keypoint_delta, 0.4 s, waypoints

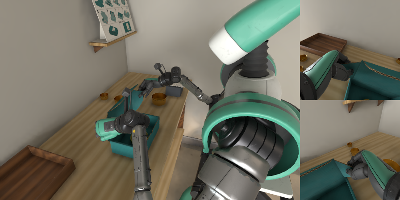R -61 451 789, -64 71 -30, -43 -1 90, 0, tips 16 40 124, 22 52 124, 3 52 125, -12 53 120, -27 50 109. L -181 456 537, -16 71 68, 97 1 23, 0, tips 14 -40 122, 20 -51 124, 4 -55 125, -12 -60 122, -28 -51 109. Base. Camera 628, -1 52 85, 100 1 0

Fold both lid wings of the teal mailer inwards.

R507503463485499528493500531t503527487i497485492m502492496r500499500l500501500 L535502518469499493472499486t505478490i500514493m501512494r501506498l501501500 B500500500
